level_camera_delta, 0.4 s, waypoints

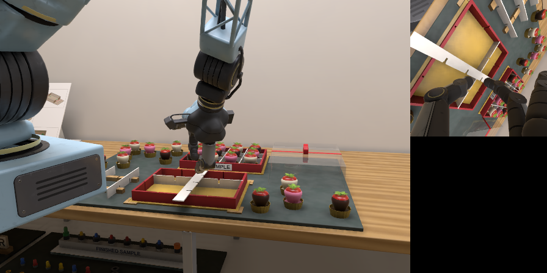R -24 250 900, -19 85 49, -31 -53 79, 22, tips 0 -24 176, 30 123 158, 0 22 178, -30 125 157. Camera 353, 0 21 98, 100 2 0

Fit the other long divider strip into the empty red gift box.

R501506489511446508501t500499500i500502499m500500500r500501500
